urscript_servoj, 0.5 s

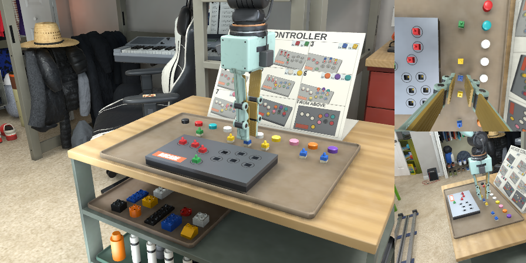R joints -9 56 89 0 34 -74, 887 138 53, 0 0 -100, 99 -13 0, 27. Torso joints 150. Camera 35 -286 418, 77 53 -36, 55 -83 -4
servoj([-0.1594, 0.9784, 1.5613, 0.0023, 0.6011, -1.2843])
rq_move(216)
set_torso([0.150])

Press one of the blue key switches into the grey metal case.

servoj([-0.1586, 0.9951, 1.5605, 0.0031, 0.5824, -1.2857])
